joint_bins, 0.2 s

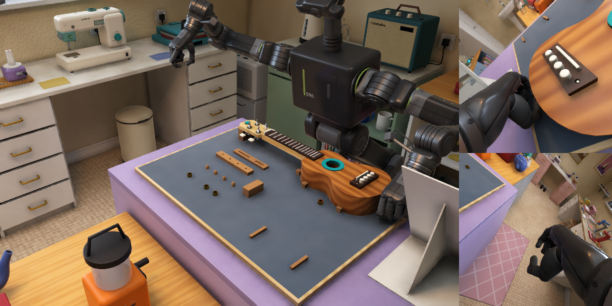R joints 122 82 -73 114 -91 92 -148, 424 -386 179, 0 0 -100, 100 1 0, 10, tips 18 29 107, 18 65 107, 6 44 74, -10 40 66, -22 39 59. L joints 141 103 -119 111 80 -66 10, 418 500 10, 1 0 -100, -100 0 -1, 4, tips 17 -33 106, 18 -60 107, 7 -44 69, -10 -40 61, -21 -39 55. Torso joints 165. Base. Camera 1245 870 686, -55 -66 -51, -77 64 -1

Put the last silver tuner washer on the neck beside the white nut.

128 128 128 128 128 128 128 28 128 128 128 128 128 128 128 128 128 128 128 128 128 128 128 129 126 132 127 130 123 128 0 128 127 127 128 128 128 128 128 127 128 128 127 128 128 127 128 128 128 128
